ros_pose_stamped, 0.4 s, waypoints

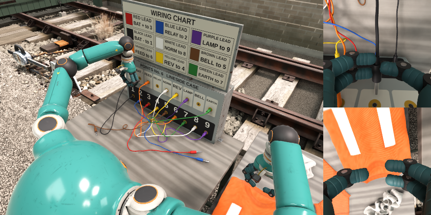R 395 -448 1034, -1 0 -100, 18 98 0, 21, tips 0 -20 129, 12 18 131, -12 19 130. L 567 323 1048, -2 0 -100, 2 100 0, 5, tips 0 12 127, 12 -9 129, -12 -12 130. Base. Camera -148 -446 1705, 63 48 -62, 61 -79 1
right_pose: {position: {x: 0.3947, y: -0.4484, z: 1.0343}, orientation: {x: -0.091, y: -0.996, z: 0.002, w: 0.002}}
right_gripper: {position: 0.0213}
right_thumb: {thumb_x: 0.0000, thumb_y: -0.0198, thumb_z: 0.1295}
right_index: {index_x: 0.0115, index_y: 0.0183, index_z: 0.1305}
right_middle: {middle_x: -0.0115, middle_y: 0.0189, middle_z: 0.1304}
left_pose: {position: {x: 0.5667, y: 0.3230, z: 1.0478}, orientation: {x: -0.010, y: -1.000, z: 0.001, w: 0.008}}
left_gripper: {position: 0.0047}
left_thumb: {thumb_x: 0.0000, thumb_y: 0.0115, thumb_z: 0.1273}
left_index: {index_x: 0.0115, index_y: -0.0089, index_z: 0.1295}
left_middle: {middle_x: -0.0115, middle_y: -0.0116, middle_z: 0.1299}
base: {forward: 0.0000, left: 0.0000, turn_left: 0.000}

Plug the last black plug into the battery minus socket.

right_pose: {position: {x: 0.3952, y: -0.4477, z: 1.0345}, orientation: {x: -0.088, y: -0.996, z: -0.002, w: 0.001}}
right_gripper: {position: 0.0211}
right_thumb: {thumb_x: 0.0000, thumb_y: -0.0202, thumb_z: 0.1301}
right_index: {index_x: 0.0115, index_y: 0.0190, index_z: 0.1306}
right_middle: {middle_x: -0.0115, middle_y: 0.0194, middle_z: 0.1306}
left_pose: {position: {x: 0.5776, y: 0.3221, z: 1.0462}, orientation: {x: -0.007, y: -1.000, z: -0.002, w: 0.005}}
left_gripper: {position: 0.0005}
left_thumb: {thumb_x: 0.0000, thumb_y: -0.0096, thumb_z: 0.1108}
left_index: {index_x: 0.0115, index_y: 0.0103, index_z: 0.1165}
left_middle: {middle_x: -0.0115, middle_y: 0.0085, middle_z: 0.1166}
base: {forward: -0.0003, left: 0.0000, turn_left: 0.001}
